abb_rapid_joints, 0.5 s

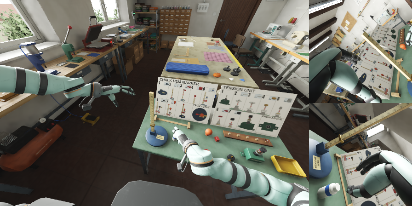R joints 29 42 -62 132 10 -82 71, 385 -66 154, 48 -1 -88, 73 55 40, 38, tips 13 14 104, 18 64 106, 3 65 105. L joints -51 137 33 111 -128 -30 -117, 450 212 327, 24 -38 -89, -47 76 -45, 81, tips 13 10 103, 18 -89 104, 3 -89 105. Torso joints 332. Base. Camera 99 13 666, 71 11 -69, 14 -99 -1
T_ROB_R: MoveAbsJ [28.8,41.6,-62.3,132.3,10.4,-82.2,71.2], vmax, fine, tool0;
T_ROB_R: g_MoveTo 37.5;
T_ROB_R: Set_thumb [13.1,14.0,104.2];
T_ROB_R: Set_index [17.8,63.7,105.7];
T_ROB_R: Set_middle [3.2,64.6,105.3];
T_ROB_L: MoveAbsJ [-51.2,136.7,33.5,110.6,-127.5,-29.7,-116.5], vmax, fine, tool0;
T_ROB_L: g_MoveTo 80.6;
T_ROB_L: Set_thumb [12.7,10.3,103.3];
T_ROB_L: Set_index [17.8,-89.0,104.3];
T_ROB_L: Set_middle [3.4,-89.5,105.3];
Set_torso [331.8];
Set_base [0.0,0.0,0.0];

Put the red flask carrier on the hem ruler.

T_ROB_R: MoveAbsJ [19.1,51.0,-52.3,133.6,13.0,-69.8,83.1], vmax, fine, tool0;
T_ROB_R: g_MoveTo 37.7;
T_ROB_R: Set_thumb [13.2,13.9,104.2];
T_ROB_R: Set_index [17.8,63.8,105.7];
T_ROB_R: Set_middle [3.2,64.6,105.2];
